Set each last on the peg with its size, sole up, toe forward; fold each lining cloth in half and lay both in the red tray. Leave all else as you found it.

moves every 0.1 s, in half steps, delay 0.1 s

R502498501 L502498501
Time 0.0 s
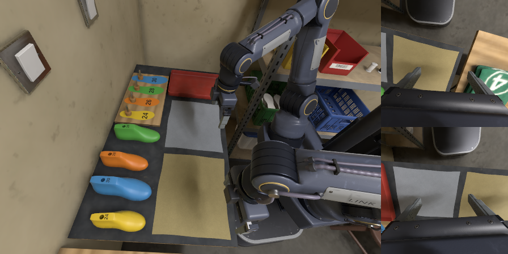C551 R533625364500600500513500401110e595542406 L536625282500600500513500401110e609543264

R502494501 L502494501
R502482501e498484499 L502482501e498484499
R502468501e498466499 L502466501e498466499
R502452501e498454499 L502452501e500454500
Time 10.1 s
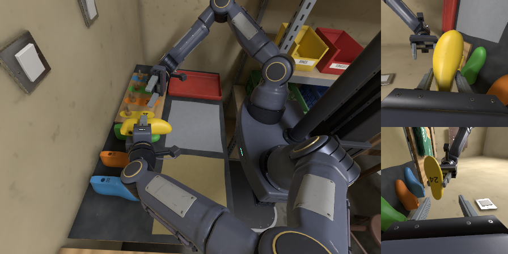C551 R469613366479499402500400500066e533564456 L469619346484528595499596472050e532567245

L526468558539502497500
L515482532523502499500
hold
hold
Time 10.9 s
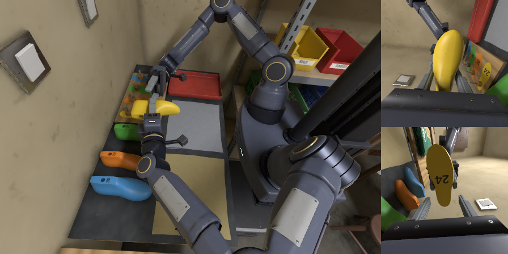C551 R469613365479500402500400500066e532564455 L474613358486500599500600500050e528587242

R494500452
R492500458
R495498463500500500460
R498500479500500500460
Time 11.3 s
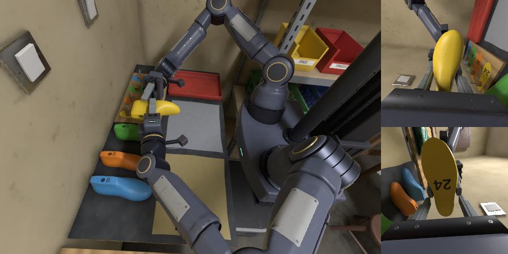C551 R467614355480502402499400498066e528565451 L474613358486500599500600500050e528587242

R500498492500500500460
hold
R502498501500500500460
R502500501502500501460
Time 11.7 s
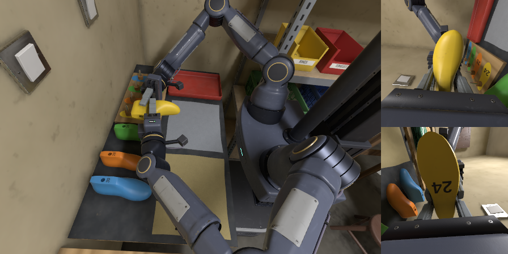C551 R467614352480502402499400498044e527566449 L474613358486500599500600500050e528587242

R502500501502500501490 L502498501500500500517
R502500501500500500490
R502500501500500500490
hold
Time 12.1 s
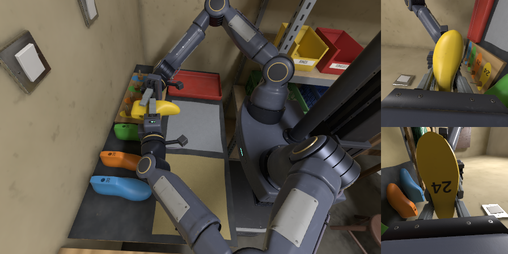C551 R466614352480502402499400498044e527566449 L474613358486500599500600500050e528587242

hold
hold
R503496505502500501500 L504500495
R507498525510500501500 L506502475491498501500
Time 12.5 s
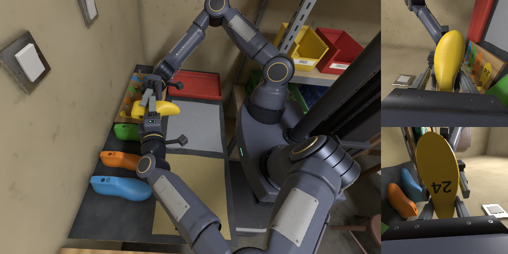C551 R466614352480502402499400498044e527566449 L474613358486500599500600500067e528587243

R510502549521500500500 L507504452479498502514
R499508563536500499500 L498512434464498501500
R484514564549500499500 L487524422453498502500
R466516556557500499500 L473530425445498502500
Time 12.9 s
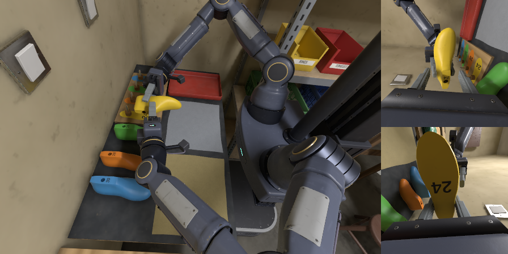C551 R467615360480517403499401483044e532557449 L474614350485514598499599486067e533575241

R457516545557500499500 L466532435443500501500
R451516537557500499500 L462532442445500502500
R448516538559500500500 L458534439443498501500
R452514539557500499500 L461532437443498501500
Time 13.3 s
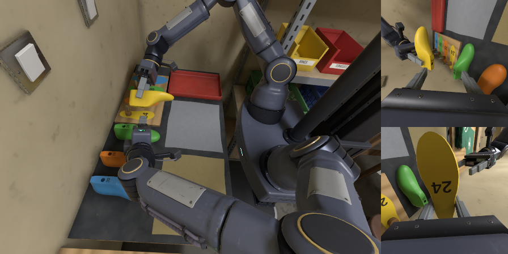C551 R459619371481554418498416445044e533544437 L467621335483550585498586449081e536553250

R451514541557500499500 L463530438443500501500
R451514541557500499500 L461528437443500501500
R451514541557500499500 L462528436443500501500
R456520541557502499500 L463528436446500500500
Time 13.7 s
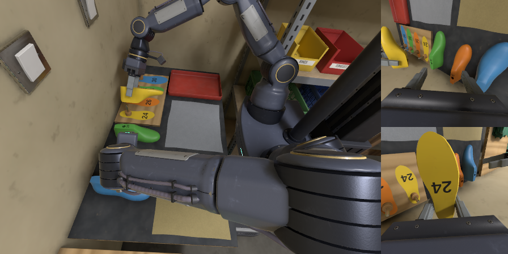C551 R448623379482582446498445416044e529540421 L458628322482579558498559419081e533543264

R461528538557500499500 L463530436444500499500
R472546529552500500500 L468542442444500499500
R483562522546500500500 L475554452446502500500
R494564513534500500500 L488558471456502499500
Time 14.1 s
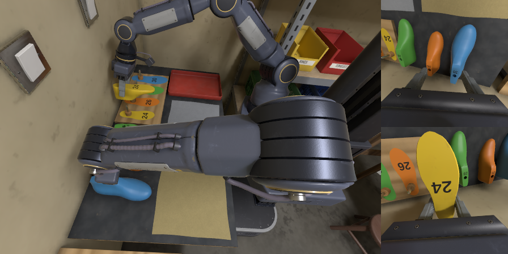C551 R440629387482597482497482402044e523544405 L450635309482596523498523403081e528540278

R500552508523498499500 L498550487470502501500
R503530503513500500500 L503532497485500500500
L504512501494500500500
R503498499500500500500
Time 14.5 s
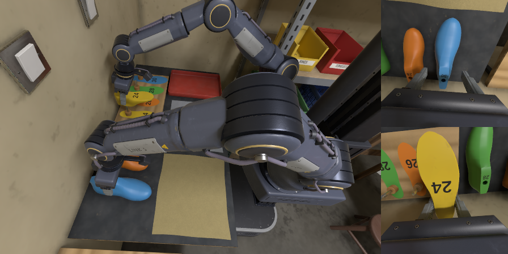C551 R438640390483598501497500400044e520549397 L448645304483599501497500400081e522543288

hold
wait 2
L502500501
hold
L502500501
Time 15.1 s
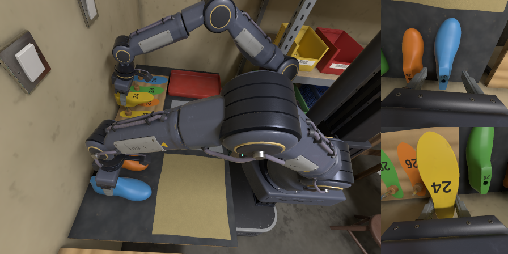C551 R438640389483598501497500400044e520549397 L448645304483598500497499400081e522543289

hold
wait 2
R504504501 L504516501
R506512500499498502500 L504538501
R504518499 L502560501
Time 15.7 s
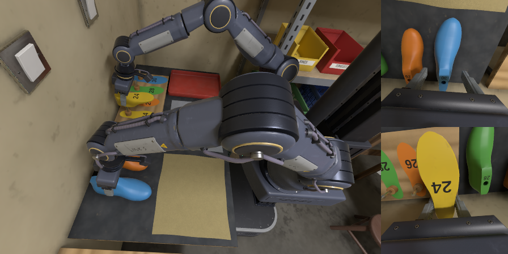C551 R438641389482598501497500400044e520549397 L448648305483598500497499400081e522544289

R502516501 L500566500502500501500
R502522501 L503558499
R502526501 L503544499
R504528499 L502530501
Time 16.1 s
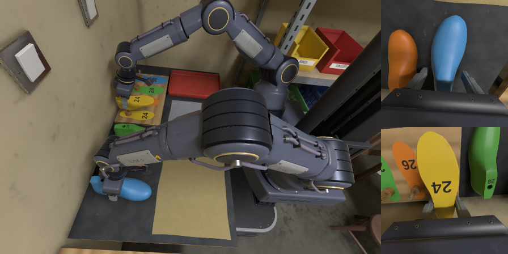C551 R439646389482598500498500400044e519551397 L448660304483598501497500400081e517550290

R502526501 L502522501
R502516501 L502512501
hold
hold
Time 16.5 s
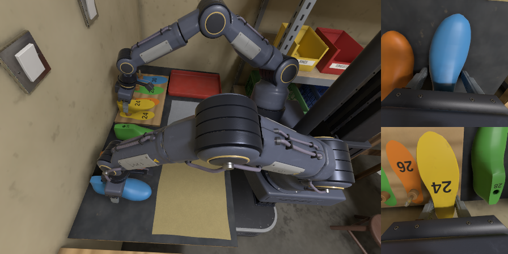C551 R439651389482598501498500400044e517553396 L448665305483598501497500400081e515554290

L502496501500502500460
L502496501500502500460
L502498501500500500460
hold
L502498501500500500460
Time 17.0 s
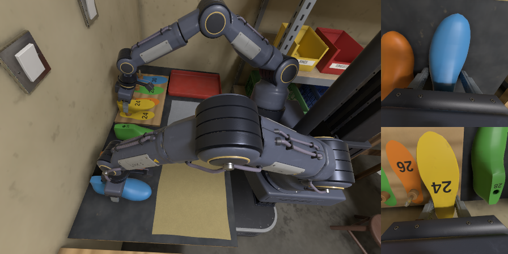C551 R439651389482598500498500400044e517553397 L448665305483598501496500400063e515554290

L503498499500500500490
L503498499500500500490
L503498499500500500490
hold
hold
L502498501
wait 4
L502496501
hold
hold
R504498499500500500519
hold
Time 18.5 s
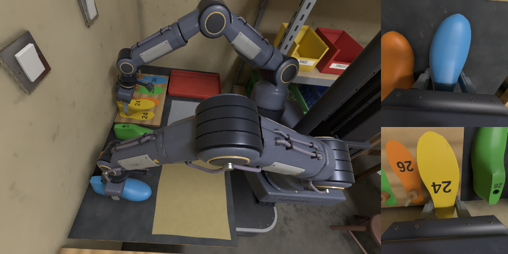C551 R439651389482598500498500400044e517553396 L448665305483599501496500400062e515554290

hold
hold
hold
hold
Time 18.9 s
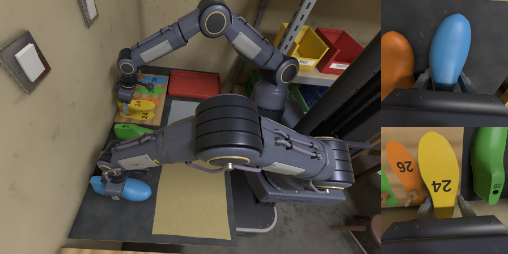C551 R439651389482598501498500400063e517553396 L448665305483599501496500400062e515554290

R502484501498500499500 L502482501504500499500
R502458501494500500500 L505460504515500500500
R505428497487500500500 L510432509525498501500
R511404491477500501500 L515410517537498501500
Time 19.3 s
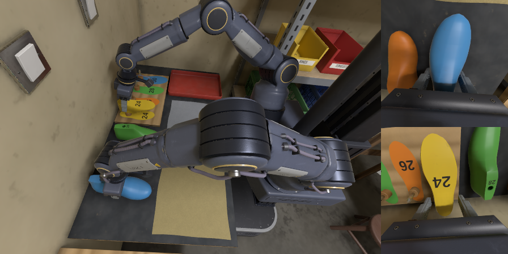C551 R439645389482598497498497400063e519551398 L449660305483598508496507400062e517552287

R520406483464500501514 L520400531546498502500
R531422476449500501500 L523402547552498502500
R539448470441500500500 L530420566556500501500
R544466468439500500500 L530436577557500499500
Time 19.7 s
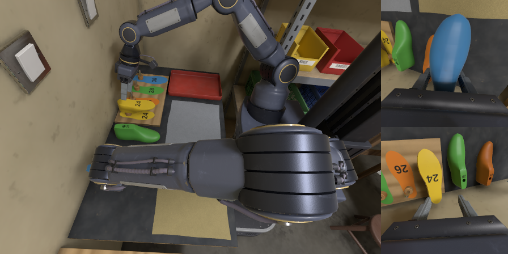C551 R443628385481593470498469405067e525542409 L453641313482590539498539408062e526546272

R544478466439500500500 L533448582557500499500e517534432
R544480468439500500500 L534452584557500499500e512544435
R546478468437500501500 L536452587559500500500
R545476470437500501500e511534579 L536450587559500500500
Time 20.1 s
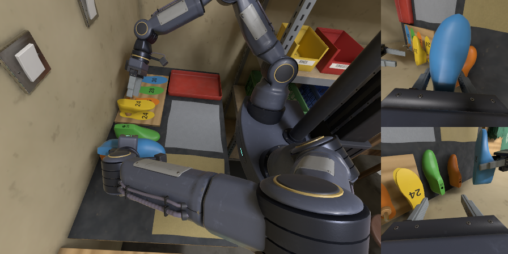C551 R452623378481572434498432426077e531541428 L460631329482568571498572431062e531550258

R545476470437498501500 L536452585559500500500
R544476472439498502500 L536452580558502497500
R546476475439500502500 L536450580558502497500
R545474476441500500500 L536450578555502498500
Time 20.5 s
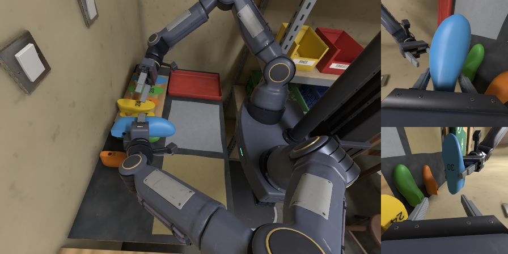C551 R461618372480536409500407463077e533549444 L467621347484534593499594466062e531565247

R540476479446500500500 L533456569551502499500
R530480484458500501500 L524464551540502498500
R522486490470500501500 L517476533526502498500
L508488513513500500500
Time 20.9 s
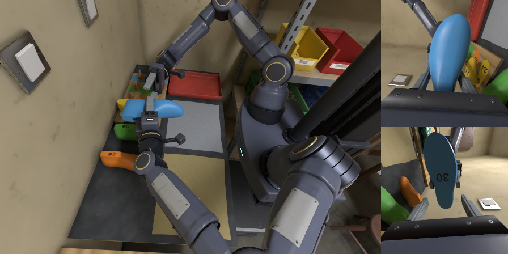C551 R468613368479503402500400497077e534562455 L472613359485503599500600497062e528587243

hold
hold
L504496501
R499500489
R494500471501498498500
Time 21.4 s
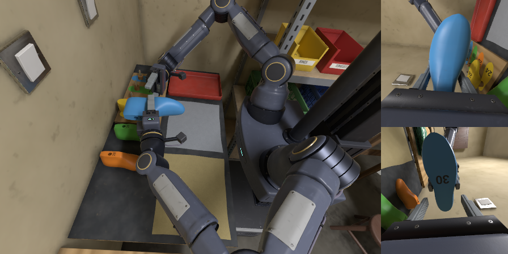C551 R469613367480500402500400500077e534564456 L472612360485500599500600500062e528591243

R491500455
R488500450503498499500
R492500453
R494498458
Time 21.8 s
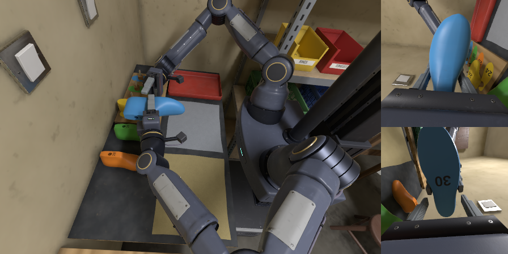C551 R466613360481501402499400499077e530565453 L473612360485500599500600500062e528591243

R497498470500500500460
R498498487500500500460
R501498496500500500460
hold
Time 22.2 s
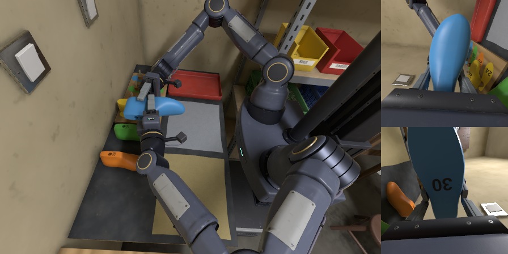C551 R465613353481501402499400499077e527567450 L473612360485500599500600500062e528591243

R504498501500500500460
R502500501500500500490
R502500501500500500490 L502496501500500500516
R502500501500500500490
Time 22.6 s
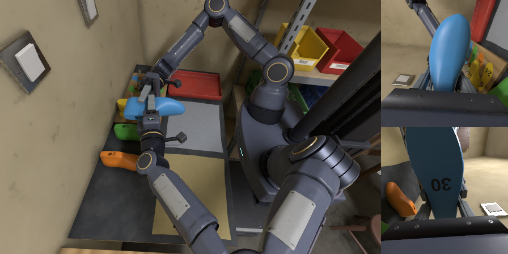C551 R465613353481501402499400499056e527566450 L473612360485500599500600500062e528591243

hold
hold
hold
hold
R504496514502500501500 L503502490496500501500
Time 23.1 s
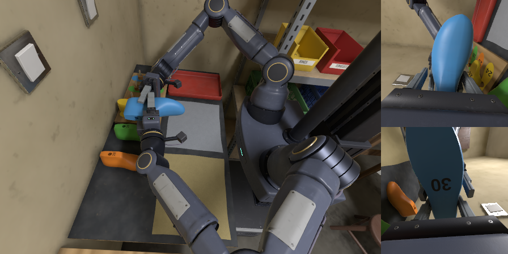C551 R465614353481502402499400499056e527567450 L473612360485500599500600500078e528591243

R509498538510500501500 L506502473489500501500
R508502568521500500500 L506506460479498500500
R501504590530500499500 L502512454468498501500
R490508606539500497500 L492520466458498499500
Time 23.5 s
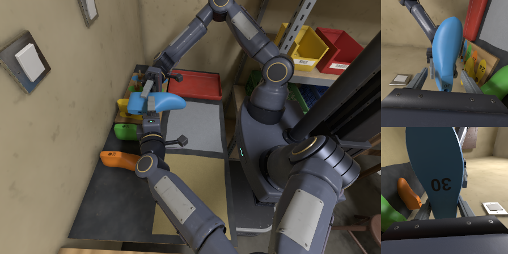C551 R466614363481512402500401488056e530561451 L473613354484510598500599490078e531584241

R478508610544502499500 L482524490454498498500
R472508609546500500500 L476526511454498498500
R468510607546500500500 L473528519454498500500
R467510611547502498500 L473528521454498500500
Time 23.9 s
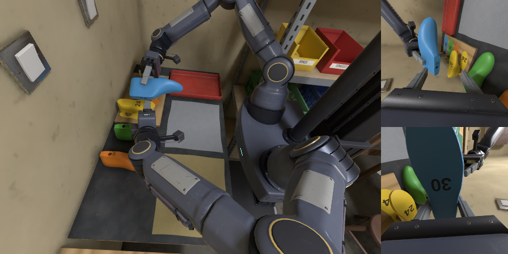C551 R461617386481542411499409458056e537550449 L469619353483540590501591459078e530563249

R470508610547502498500 L473526519454498500500
R469506612546500500500 L472526516454498500500
R470506610546500500500 L474524517454496500500
R468506614546500500500 L474524517454496500500
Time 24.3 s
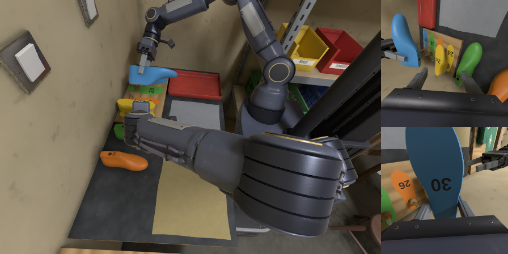C551 R455619409482568429499428431056e537545445 L463625357482567572502573432078e526547269

R470506614546502500500 L474524517454498500500
R471506612546502500500 L473524512454498498500
R469502612549500499500 L475522513454498498500
R470506610549500499500 L475522513454500500500
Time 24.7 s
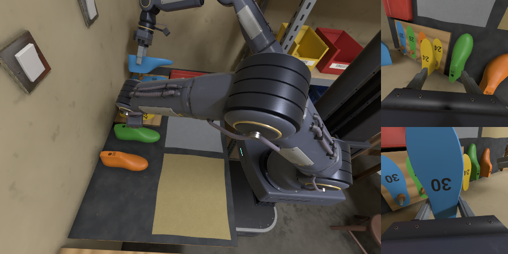C551 R449621433482588456498455411056e533546441 L457630360482587545504547412078e525540294

R471514606548500500500 L475524513454500500500
R478530591546500500500 L478534510456498499500
R485548562538500499500 L486548504458498499500
R492558533529500501500 L492552498465498499500
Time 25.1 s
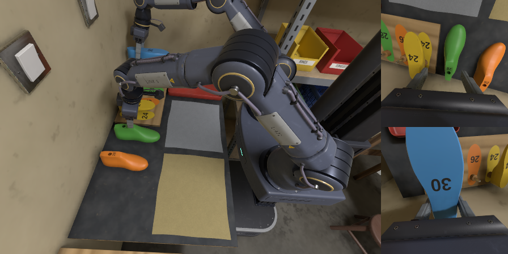C551 R443626454483598486498486401056e527552437 L451636363482597516505517402078e523543316

R498556514523500501500 L499546496473500500500
R501538503515500500500 L502530494485500500500
R503514497 L504512495494500500500
R505500497503500499500 L503502497
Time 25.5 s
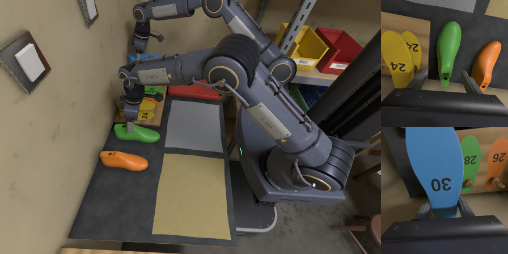C551 R442637457482598500498499400056e524554434 L450645363483598499505500400078e521550328

R503494499
hold
hold
hold
hold
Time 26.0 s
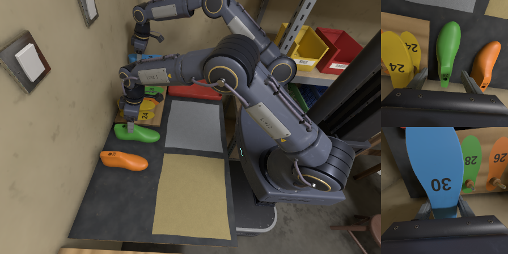C551 R442637457483598500498500400056e524554434 L451645363483598499505499400078e521550329

R503494497 L502498494
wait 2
R503494497
hold
R503496497 L503502499
R503502497500502500500 L503518499
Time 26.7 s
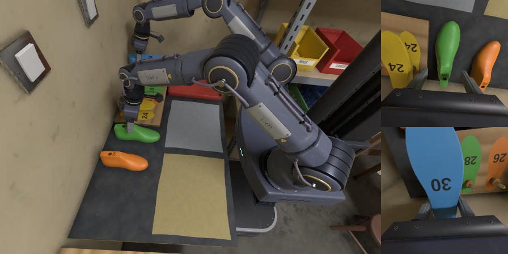C551 R442637457483598500498500400056e524554434 L450645362483598499505499400078e521550328

R505510497 L503536497
R504516499 L504556495
R504516499 L503568497502498501500
R503520499 L501562496
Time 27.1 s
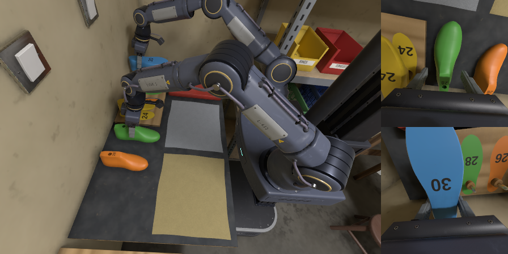C551 R443640457482598500497500400056e524554434 L451654362483598499505499400078e520554329

R503522499 L501544498
R503526497 L503532499
R503524497 L503522499
R503514497 L503512497
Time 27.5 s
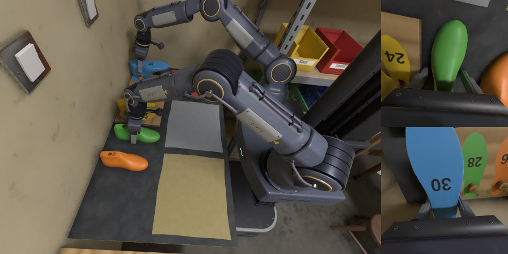C551 R442646457482598500497500400056e523557435 L451663362483598499506500400078e517559331

hold
hold
L501498498500500500460
L501498498500500500460
L503498499500500500460
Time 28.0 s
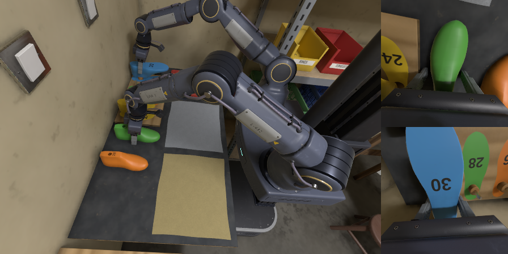C551 R443647457482598500497500400056e522558435 L451665362483598499506500400078e517560331

L503498499
L503498499500500500460
L501498498500500500460
L501498498500500500490
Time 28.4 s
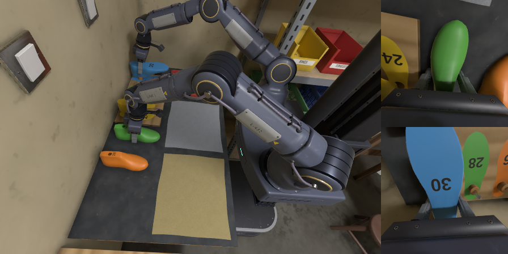C551 R443647457482598500497500400056e522558435 L451665362483598499506500400059e517561331

L501498498500500500490
L503498499500500500490
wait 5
R503496499500500500518
hold
hold
hold
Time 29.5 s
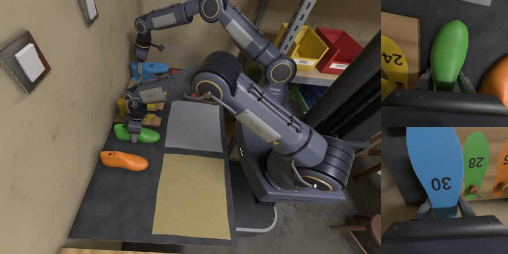C551 R442647457482598500497500400066e522558435 L451665362483598499506500400058e517561331

hold
hold
R503484497 L503488499504500501500
R501458496498500499500 L506468500512500502500
R504430489492500500500 L508438502523500501500
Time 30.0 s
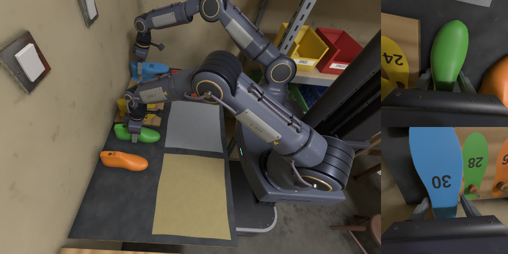C551 R443645457483598500497500400074e522557435 L451664362483598501506502400058e517560331

R507408477483500501500 L511416504534502500500
R514408454470500501500 L515406505542502501500
R523424426460500502500 L520410504546502502500
R529452402452500500500 L524422503550502501500
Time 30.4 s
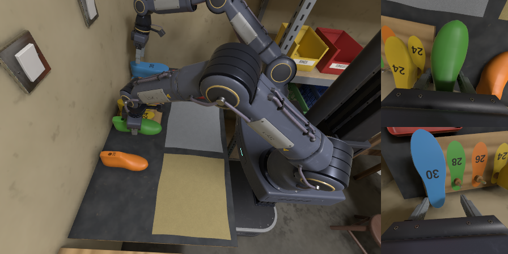C551 R445626448482596481497480402074e529549437 L454645363482594529504530405058e520546311

R533470389448500500500 L527436502552502502500
R535484383445500502500 L526448498552502502500
R537486382445500502500 L528454496552502502500
R537486384445500502500 L529456494552502502500
